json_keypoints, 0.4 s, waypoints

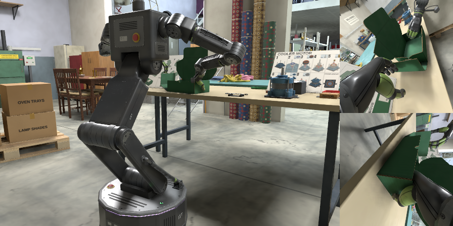R 458 -159 805, 64 -22 -74, 27 96 -5, 3, tips 12 36 123, 17 54 123, 4 55 123, -12 55 120, -27 56 109. L 514 212 911, 4 -15 -99, -33 93 -16, 58, tips 15 -9 124, 21 -81 125, 4 -84 125, -13 -83 121, -28 -90 109. Base. Camera -1125 -916 968, 83 53 -18, 54 -84 -1
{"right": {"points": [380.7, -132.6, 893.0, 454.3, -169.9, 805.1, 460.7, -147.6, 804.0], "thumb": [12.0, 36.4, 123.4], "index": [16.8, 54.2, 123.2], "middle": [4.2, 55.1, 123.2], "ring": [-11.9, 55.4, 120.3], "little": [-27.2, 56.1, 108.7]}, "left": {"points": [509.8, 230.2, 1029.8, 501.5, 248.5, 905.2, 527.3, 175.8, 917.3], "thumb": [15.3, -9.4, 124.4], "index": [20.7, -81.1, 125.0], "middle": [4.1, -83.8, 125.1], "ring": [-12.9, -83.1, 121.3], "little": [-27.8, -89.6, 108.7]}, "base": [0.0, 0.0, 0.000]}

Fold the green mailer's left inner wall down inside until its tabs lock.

{"right": {"points": [380.1, -135.6, 876.5, 456.7, -172.2, 791.1, 462.1, -153.0, 790.2], "thumb": [20.3, 74.8, 101.8], "index": [20.2, 37.4, 115.3], "middle": [4.6, 48.7, 119.7], "ring": [-11.6, 52.4, 119.2], "little": [-27.3, 56.0, 108.7]}, "left": {"points": [536.4, 244.0, 1003.8, 535.1, 233.2, 880.1, 531.3, 173.3, 901.8], "thumb": [15.4, -21.7, 123.4], "index": [20.7, -74.5, 124.5], "middle": [4.1, -77.2, 124.6], "ring": [-13.0, -78.2, 121.3], "little": [-27.7, -80.5, 109.1]}, "base": [-0.1, 0.1, 0.000]}
